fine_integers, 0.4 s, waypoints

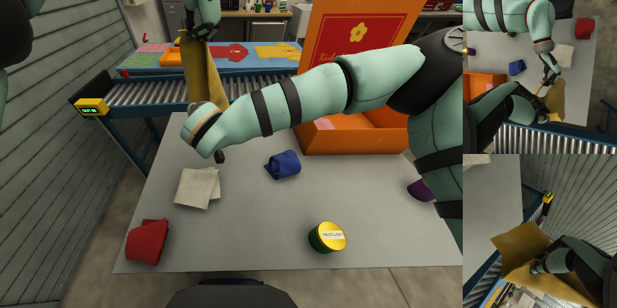R 587 55 221, 83 -41 -38, 43 90 -4, 0, tips 13 34 106, 19 46 107, 4 42 106. L 614 84 386, 53 55 -64, 32 57 76, 0, tips 10 -32 105, 18 -38 104, 3 -40 107. Base. Head 0 36. Camera 212 0 475, 64 0 -77, 0 -100 0
58723,5471,22067,4090,19281,-3249,0,1258,3410,10587,1914,4603,10665,351,4247,10595,61395,8385,38643,7490,24312,10627,0,995,-3195,10477,1787,-3799,10405,330,-4044,10669,0,0,0,12,6209

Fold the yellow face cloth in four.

58850,5390,22008,4092,19284,-3250,14,2040,8029,7655,1376,1484,8829,451,2762,9685,61389,8393,38651,7481,24313,10631,0,1858,-7297,7899,1409,-1369,8806,493,-2394,9622,0,1,0,12,6213
